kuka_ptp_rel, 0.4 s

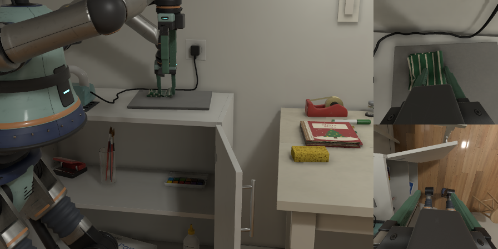R joints 107 -4 -81 71 -76 103 -102, 403 76 1047, 0 0 -100, 0 -100 0, 80. L joints 10 109 -47 97 77 -57 108, 257 667 828, -7 43 -90, 99 15 -1, 42. Torso joints 291. Camera 694 -1216 1305, -18 94 -30, 98 18 -1

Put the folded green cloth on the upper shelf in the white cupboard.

L: PTP_REL {A1 0.47, A2 1.66, A3 -2.30, A4 1.20, A5 0.94, A6 1.97, A7 -0.02}
L: GRIP(22.5)
